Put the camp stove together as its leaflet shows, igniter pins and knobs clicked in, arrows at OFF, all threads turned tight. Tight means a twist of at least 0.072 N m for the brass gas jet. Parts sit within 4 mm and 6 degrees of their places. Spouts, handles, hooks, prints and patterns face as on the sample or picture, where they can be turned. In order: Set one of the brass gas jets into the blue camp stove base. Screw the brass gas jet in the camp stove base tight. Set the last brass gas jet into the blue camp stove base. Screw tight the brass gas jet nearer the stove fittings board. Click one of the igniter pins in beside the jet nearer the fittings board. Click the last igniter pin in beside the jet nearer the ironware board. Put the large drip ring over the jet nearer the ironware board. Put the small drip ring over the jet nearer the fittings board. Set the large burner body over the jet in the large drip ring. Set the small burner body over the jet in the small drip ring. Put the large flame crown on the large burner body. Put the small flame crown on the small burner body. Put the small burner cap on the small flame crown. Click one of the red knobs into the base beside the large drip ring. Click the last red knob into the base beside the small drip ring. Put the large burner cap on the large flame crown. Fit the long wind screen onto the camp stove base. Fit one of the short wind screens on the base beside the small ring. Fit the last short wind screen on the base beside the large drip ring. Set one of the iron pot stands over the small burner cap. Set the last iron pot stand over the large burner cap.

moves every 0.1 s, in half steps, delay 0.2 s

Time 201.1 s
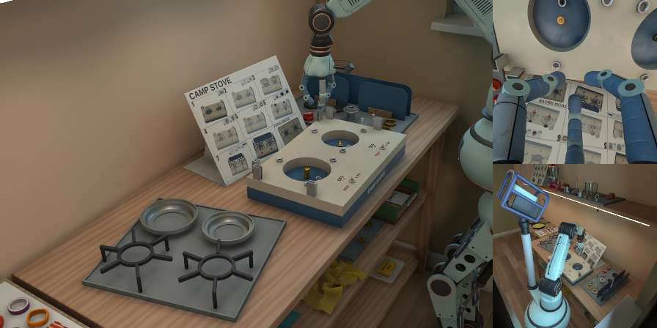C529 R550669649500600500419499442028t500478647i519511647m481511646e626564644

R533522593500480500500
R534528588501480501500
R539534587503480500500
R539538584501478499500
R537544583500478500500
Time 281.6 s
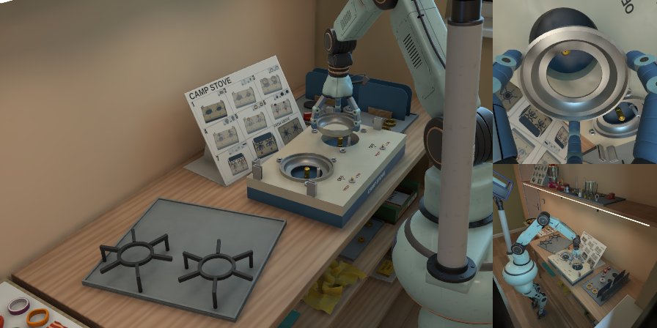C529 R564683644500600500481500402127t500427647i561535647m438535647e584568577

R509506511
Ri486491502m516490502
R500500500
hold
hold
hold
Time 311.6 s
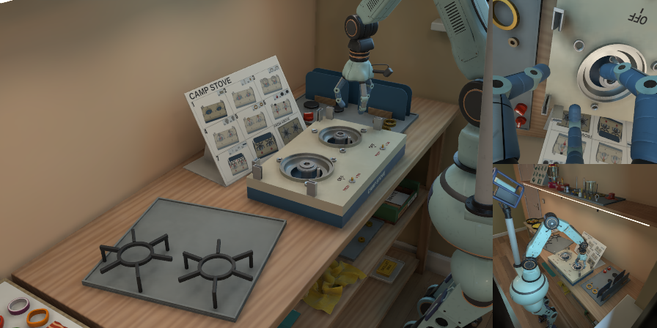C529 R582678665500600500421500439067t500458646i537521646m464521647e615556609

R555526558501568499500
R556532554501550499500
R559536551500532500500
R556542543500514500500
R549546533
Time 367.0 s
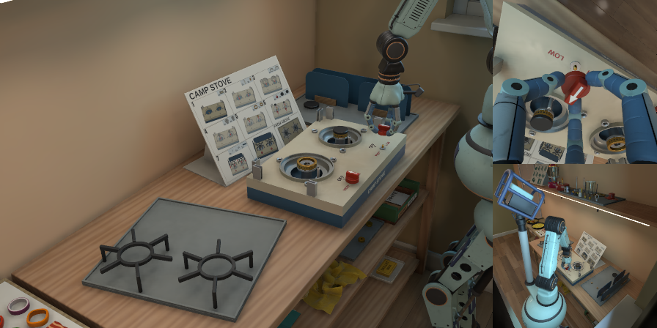C529 R596685630500600500446500416029t500478646i520512646m481511646e643549631

R500534500503498500500
R500524500
R500516500
R500510500
R500506500
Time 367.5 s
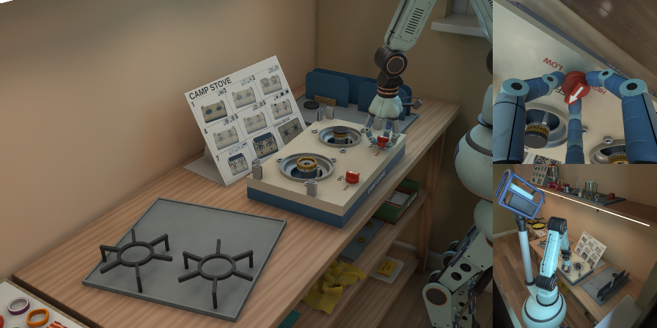C529 R596694630500600502448502414029t500478646i520512646m481511646e635553631

hold
hold
hold
R500504500t500522489i475483485m524484485
R500508500t500523488i475483484m525484484
R500510500
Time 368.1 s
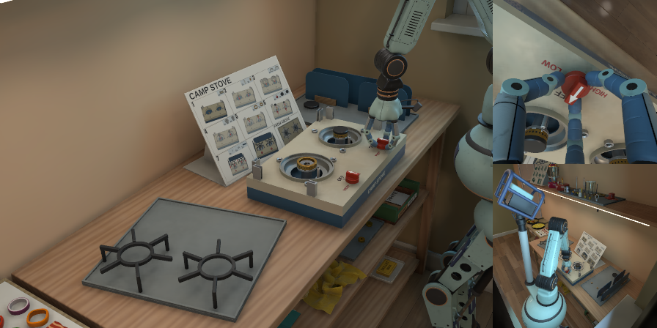C529 R596696630500600502448502414029t500478646i520511646m481511646e633554631

R500514500
R500518500
R500520500
Rt500522489i473485484m526485484
hold
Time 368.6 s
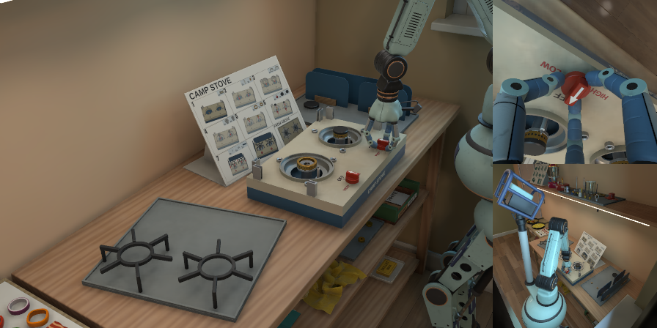C529 R596697630500600502448502415028t500478646i520511645m481510645e632554631

hold
R500512500
R500506500
R500500500
R500496500t500517492i479488489m520489489
R500496500t500506498i492495497m507496497
Rt500499500i501500500m499500500
Rt500497500i502501500m498501500
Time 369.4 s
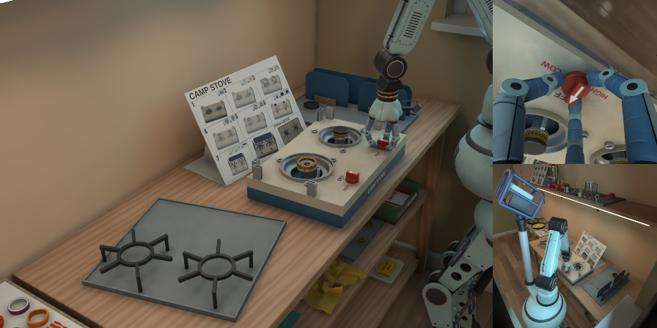C529 R596696630500600502448502414029t500478646i520512646m481511646e633554631

Rt500495499i504502499m496502499
hold
Rt500498500
Rt500498501m498501501
Ri501500501m498501501
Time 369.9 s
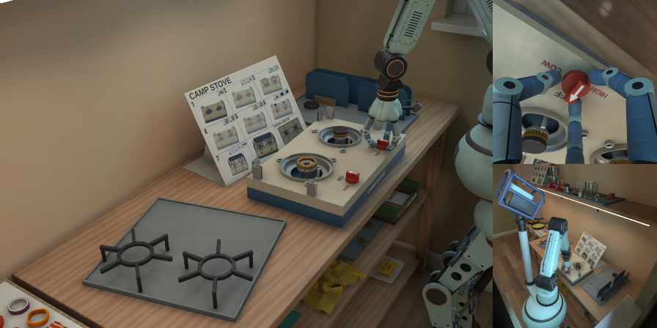C529 R596696630500600502448502414039t500472646i524514645m477513645e633554631

Rt500498500m498501501
R500498500t500499500i501501501m498501501
R500488500t500499500
R500476500t500493500i506503500m494504500
R501460501t500487500i512507500m488507500
R500446506t500488500
R495432517500502500500i507504500
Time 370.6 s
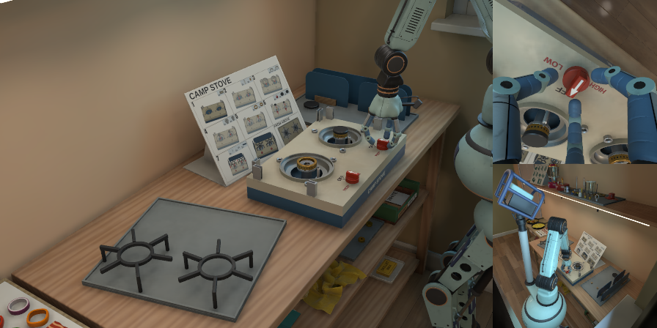C529 R596692630500600502448502415050t500466646i528516646m472517647e635553631

R489422531500506500500
R484422548500512500500
R479426563500514500500
R475438573500518500500
R471448580500522500500
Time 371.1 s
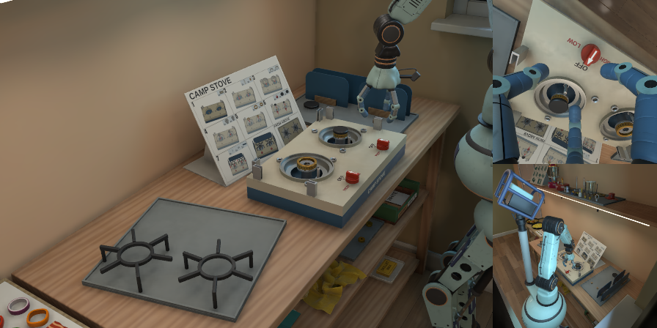C529 R593672638500600502443502418070t500457646i537521646m463522647e652546632

R468458588500524500500
R471470591501524499500
R469480595501526499500
R467490595501526501500
R467502595501524501500
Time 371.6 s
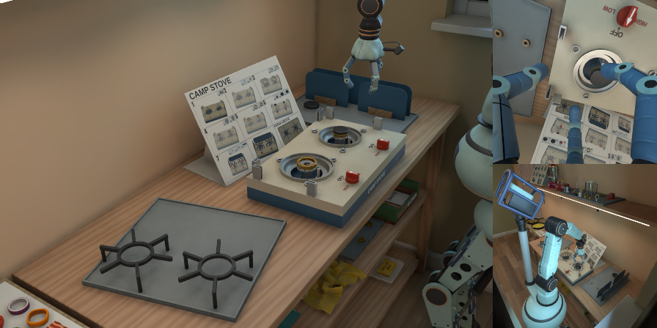C529 R585660662500600501427501432070t500457646i537521646m463522647e653546637

R467512595500524500500
R468522594500524500500
R468530594501524501500
R469536590501524501500
R469542587501524501500
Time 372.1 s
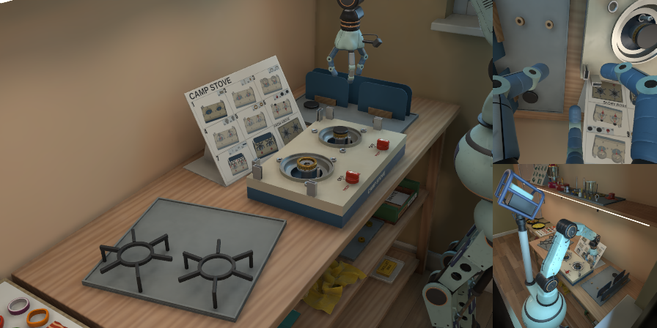C529 R577662686501600500414501449070t500457646i537521646m463522647e641553648

R471548585501524501500
R472552584501524501500
R471554583501526501500
R471556580501526501500
R471556580501524501500
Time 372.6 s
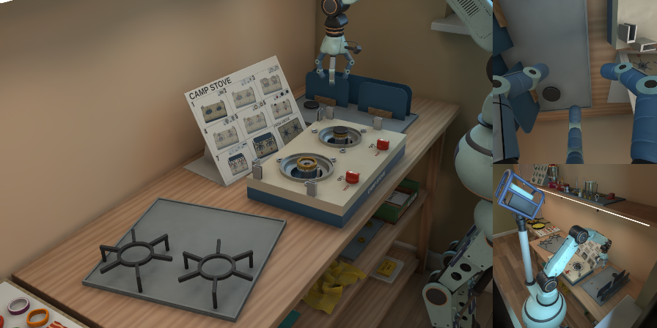C529 R568675712500600500404500472070t500457646i537521646m463522647e628567664

R472556581501524501500
R472556581501522501500
R473554580501518501500
R473546571501514501500
R476538563501512501500
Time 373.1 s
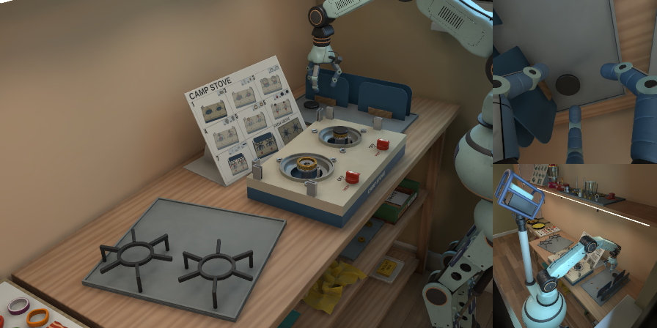C529 R560690735500600500400500495070t500457646i537521646m463522647e619589679

R481532548
R487524534503502500500
R492516520
R497512509
R500506503
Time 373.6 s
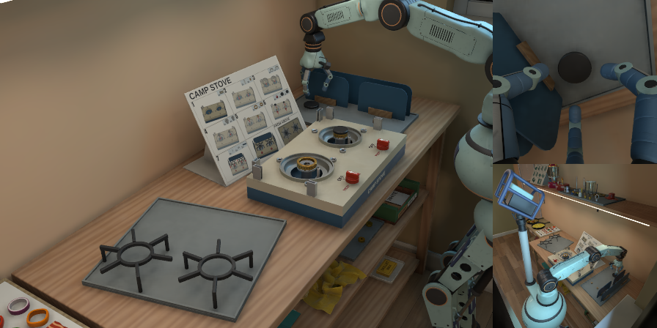C529 R555699748500600500400500502070t500457646i537521646m463522647e615613689

hold
hold
R497514500499500501500
R497528500
R500542500
